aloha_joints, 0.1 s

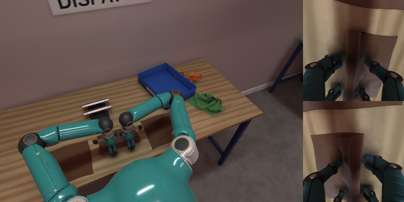R joints 99 57 -67 131 85 -94 -75, 380 -102 24, 9 -2 -100, -98 16 -9, 55, tips 0 -37 145, 12 35 146, -12 35 147. L joints 120 42 -87 116 -89 77 91, 400 -2 26, 10 -2 -100, 98 -15 10, 56, tips 0 37 145, 12 -36 147, -12 -35 147. Torso joints 410. Base. Camera -181 104 977, 58 -37 -72, -53 -85 1
[2.100, 0.741, -1.517, 2.028, -1.545, 1.341, 1.586, 0.44, 0.000, 0.037, 0.145, 0.012, -0.036, 0.147, -0.012, -0.035, 0.147, 1.730, 0.990, -1.166, 2.281, 1.486, -1.632, -1.317, 0.44, 0.000, -0.037, 0.145, 0.012, 0.035, 0.146, -0.012, 0.035, 0.147, 0.410, 0.000, 0.000, 0.000]

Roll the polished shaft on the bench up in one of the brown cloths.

[2.100, 0.741, -1.517, 2.028, -1.545, 1.341, 1.586, 0.37, 0.000, 0.032, 0.146, 0.012, -0.031, 0.147, -0.012, -0.030, 0.147, 1.730, 0.990, -1.165, 2.281, 1.486, -1.633, -1.317, 0.37, 0.000, -0.032, 0.145, 0.012, 0.030, 0.146, -0.012, 0.030, 0.147, 0.410, 0.000, 0.000, 0.000]
